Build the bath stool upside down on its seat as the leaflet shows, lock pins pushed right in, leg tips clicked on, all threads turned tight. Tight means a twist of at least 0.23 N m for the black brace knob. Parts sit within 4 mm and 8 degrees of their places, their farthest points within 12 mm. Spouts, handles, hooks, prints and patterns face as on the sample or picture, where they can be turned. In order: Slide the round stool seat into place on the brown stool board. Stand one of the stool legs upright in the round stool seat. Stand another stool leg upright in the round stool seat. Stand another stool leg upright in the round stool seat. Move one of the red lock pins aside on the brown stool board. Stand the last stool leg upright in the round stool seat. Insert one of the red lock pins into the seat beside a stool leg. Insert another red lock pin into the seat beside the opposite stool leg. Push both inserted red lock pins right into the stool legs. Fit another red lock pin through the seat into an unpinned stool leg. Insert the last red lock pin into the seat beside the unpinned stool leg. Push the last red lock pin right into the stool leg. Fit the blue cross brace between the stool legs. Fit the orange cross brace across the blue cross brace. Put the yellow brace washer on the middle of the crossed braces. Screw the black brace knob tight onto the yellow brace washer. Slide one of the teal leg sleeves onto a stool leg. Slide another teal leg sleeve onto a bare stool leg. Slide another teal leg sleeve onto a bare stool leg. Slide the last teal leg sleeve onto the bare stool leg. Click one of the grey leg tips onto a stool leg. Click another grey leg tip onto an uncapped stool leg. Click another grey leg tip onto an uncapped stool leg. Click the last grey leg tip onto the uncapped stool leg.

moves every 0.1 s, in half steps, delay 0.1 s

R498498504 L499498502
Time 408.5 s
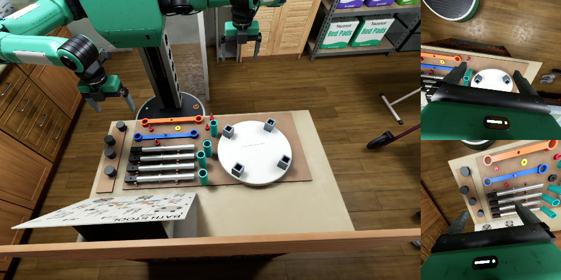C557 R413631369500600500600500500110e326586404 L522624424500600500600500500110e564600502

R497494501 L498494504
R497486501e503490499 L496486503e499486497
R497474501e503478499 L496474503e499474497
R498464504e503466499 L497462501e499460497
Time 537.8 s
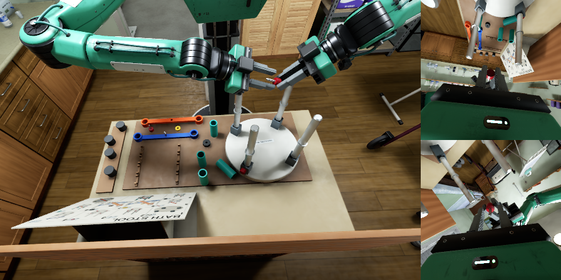C557 R539598361592540505514457589032e397569374 L543601361426568496506500400019e657561418

R458490504e464500523 L544510502500504498500
R432492506500502502500 L566534500499512494500
R411510514499506506500 L586558497496516491500
R399542523499510513500 L596576495495520487500
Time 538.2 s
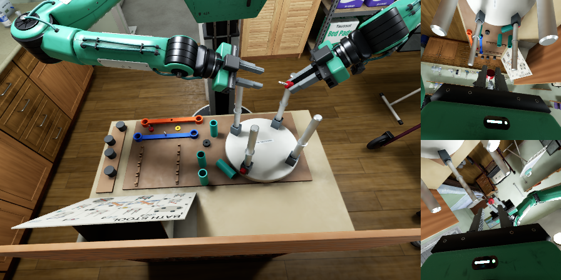C557 R528597361591541504515457589032e389569379 L554605360428569499500499400018e660562424

R392564531500512516500e421486571 L603584493496522484500e507514519
R389570533500514516500e423486579 L609588492496524484500e503512512
R386570532500514516500e426490586 L611588489497524486500e502514510
R387572534500512518500e434492590 L609590492497524486500e501516504
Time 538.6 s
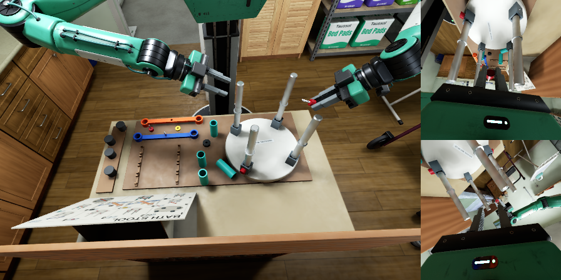C557 R505610367586551496528460587032e372566395 L576623358436576508484496401018e663565430

R389572533502512518500e440492591 L601594483496526484500e490520486
R389570533502512516500e447488593 L586600471493528481500e479528464
R387572534500514516500 L554604452493528481500e459538434
R386572532500514518500 L516604432493528481500e438544408
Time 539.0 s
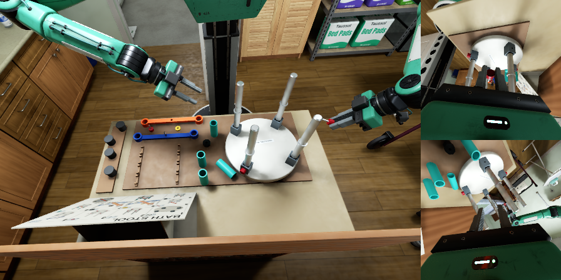C557 R481625374579561488541463584032e358564415 L597644354447583517465496407018e661570428

R386574532501516522500 L480598418493528481500e418548390
R386576530500518525500 L454592412494526483500e402548388
R386580532501522529500 L444582421494522485500e400542403
R388582532500526533500 L448576441495516489500e408540426
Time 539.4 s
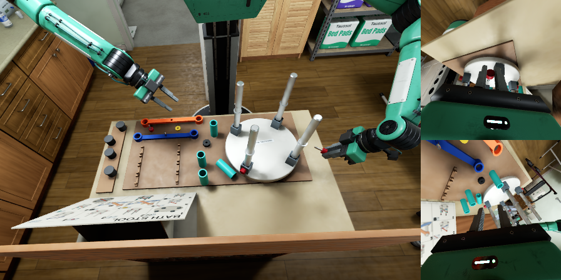C557 R457641380566572479556471577032e351560434 L592664337460589524447499415018e646579408

R390584531501528537500 L463564466496510493500
R392586529501530539500 L478550487
R399584525499530539500 L489530498
R413582521500526535500 L496512501
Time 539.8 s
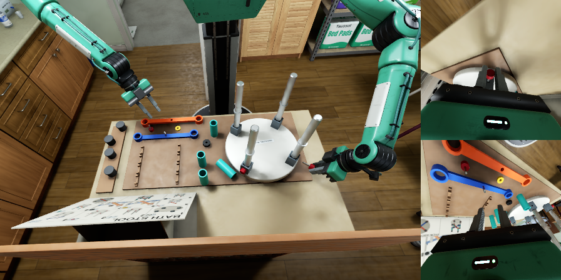C557 R433660386539587469577488563032e348557445 L586677331466591525442501419018e631587397

R440570515500518525500 L498502500
R471554507499510513500
R493532504
R501512504
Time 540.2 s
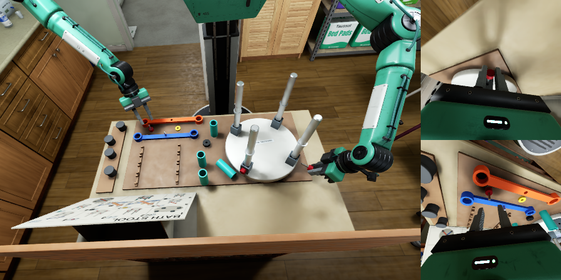C557 R422673389522591465584500554032e349561442 L586678330466591525442500419018e630588397

hold
R500498502
hold
hold
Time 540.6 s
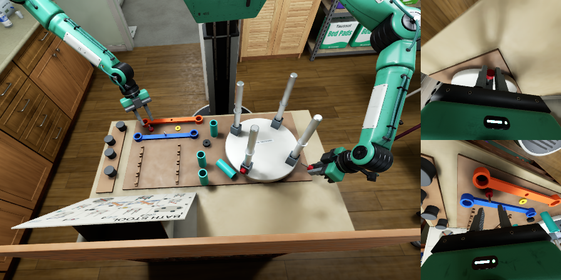C557 R422674389522591465584500554032e349561442 L586678330466591525442500419018e631588397

R502498501
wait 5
R502500501 L501498504
hold
R502498501
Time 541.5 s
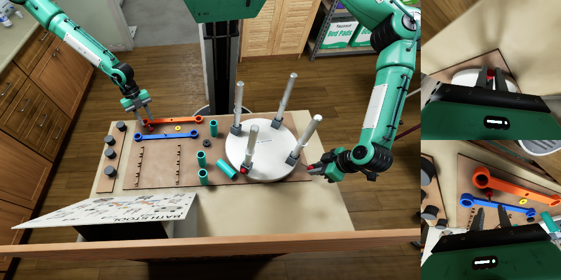C557 R423674389522591465584500554032e349562441 L585678331466591525442500419018e631588397

hold
L502498501
R500500502
R500508502
R500518502
R500530502
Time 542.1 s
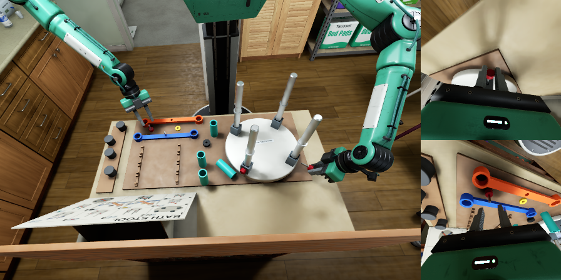C557 R423675389522591465584500554032e349562441 L586678331466591525442500419018e631588397

R500536502
R500532502
R501522504
R500512502
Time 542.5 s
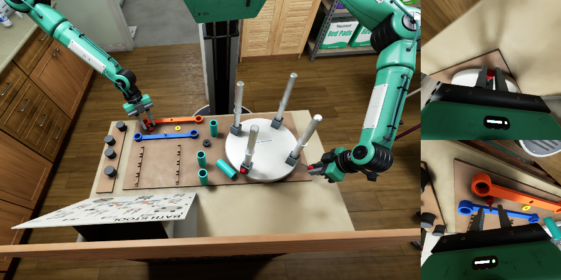C557 R423682389523591465584500554032e351566437 L586678330466591525442500419018e631588397

hold
hold
hold
R500498502500500500475
hold
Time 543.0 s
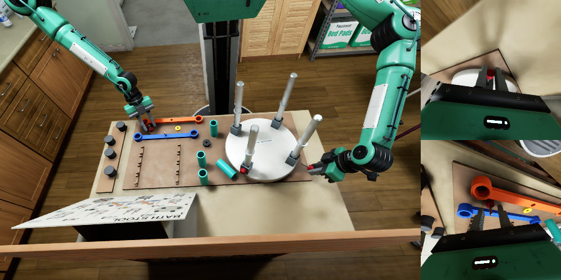C557 R423684389522591465584500554032e351567437 L586678331466591525442500419018e631588397

hold
hold
hold
hold
R500488502
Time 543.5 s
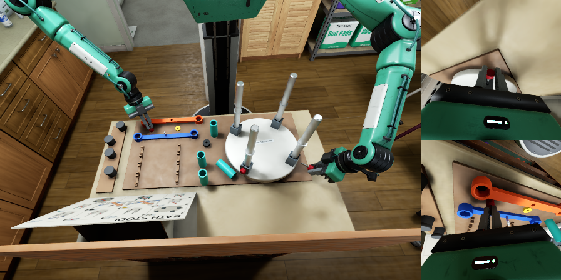C557 R422684389522591465584500554006e351567437 L586678331466591525442500419018e631588397

R500470502500500502500
R505452495502494510500
R511442485509486520500
R519444475516476533500
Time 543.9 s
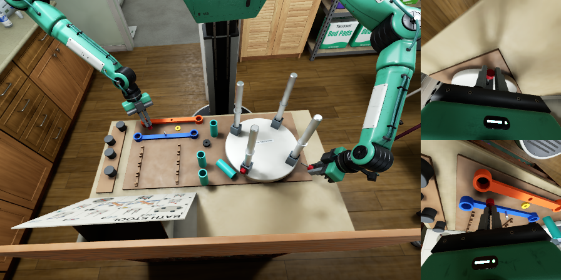C557 R423677388519592467582503556006e350564438 L586678331466591525442500419018e631588397

R523454468523468544500e524516420
R524468463526464549500e540524387
R523484459526462549500e557528371 L500500502
R523500457526464549500e573532363
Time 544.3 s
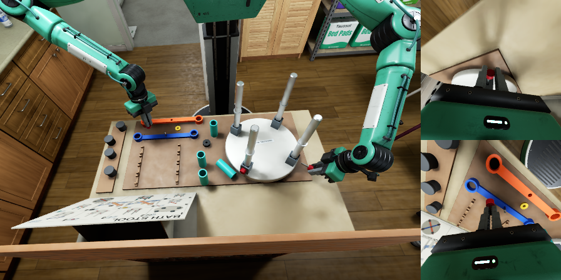C557 R427668380495599485564515575006e354566424 L586678330466591525442500419018e631588397

R523516457525464550500
R522524455525464550500
R524528455525464550500
R525528453525464550500
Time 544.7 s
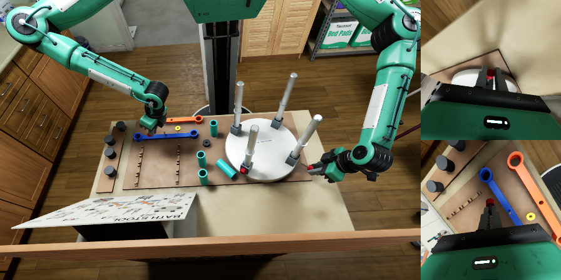C557 R432672370462593497535517592006e371573397 L586678331466591525442500419018e631588397

R523530453525464550500
R523528453524464548500
R522528455521468544500
R516528465517474535500e601526457
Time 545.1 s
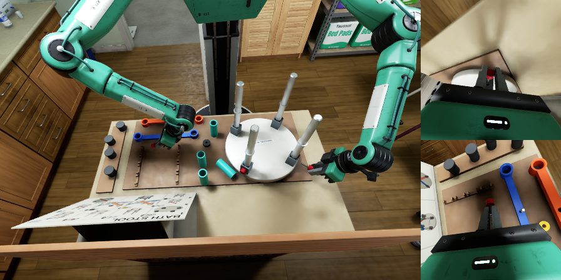C557 R437678360433574499505507600006e397581378 L586678331466591525442500419018e631588397

R510530481509484520500
R504528493504492509500
R500528500
R498520500
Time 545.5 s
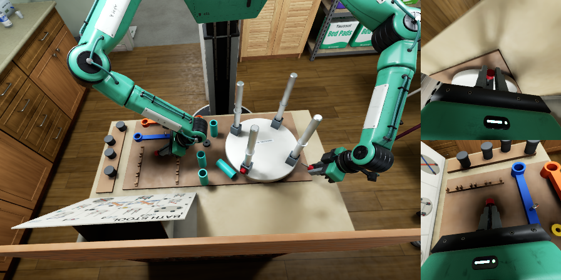C557 R439684356423564496495500600006e412587372 L586678331466591525442500419018e631588397

hold
hold
hold
R498502500500500498529
hold
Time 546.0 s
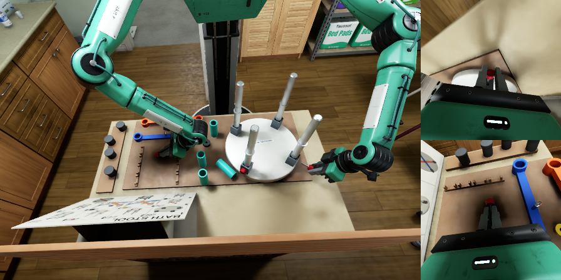C557 R439686356423563496495500600006e413589372 L586678331466591525442500419018e631588397

hold
R499498502
hold
hold
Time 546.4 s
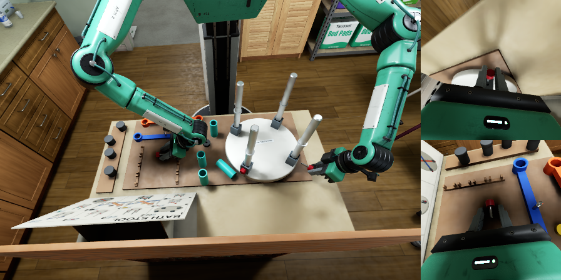C557 R439687356423564496495500600035e413589372 L586678331466591525442500419018e631588397

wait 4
R498498500
hold
hold
hold
R497500503500500492500
R494500501501500477500
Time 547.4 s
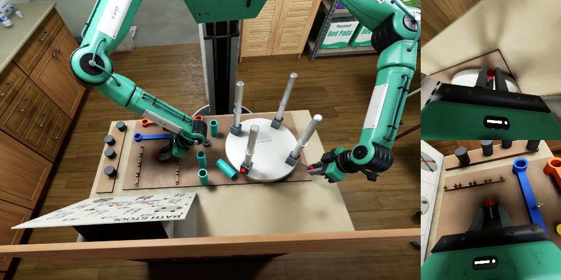C557 R439686355423564496495500600035e413588372 L586678331466591525442500419018e631588397

R488502501504498456500
R485502499505498437500
R485500499504498425500e370454567
R487498499505498420500e374456580
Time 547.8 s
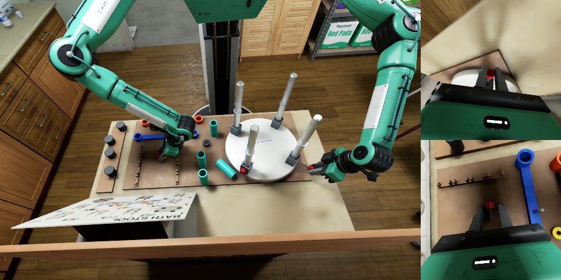C557 R437687355445583497494499600035e397583378 L586678331466591525442500419018e631588397

R490498500507496418500e385468592
R492496500504496417500e404480594
R494494499503498421500
R493492496503500427500
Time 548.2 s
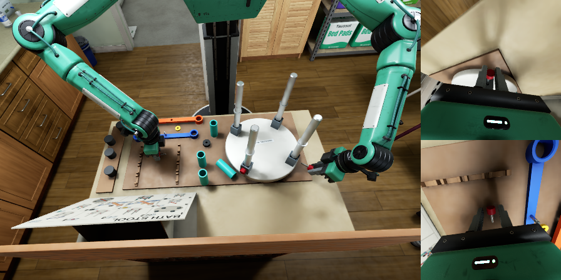C557 R435688355499600502491498600035e373576396 L586678331466591525442500419018e631588397

R495492495501500446500
R495494497500500467500
R500496500500498484500
R500498502501500494500
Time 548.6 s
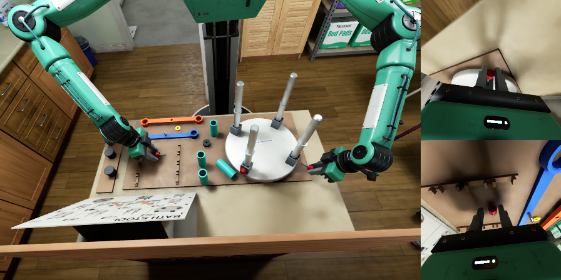C557 R433687355538592504490500599035e365576408 L586678331466591525442500419018e631588397

hold
hold
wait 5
R503498503
hold
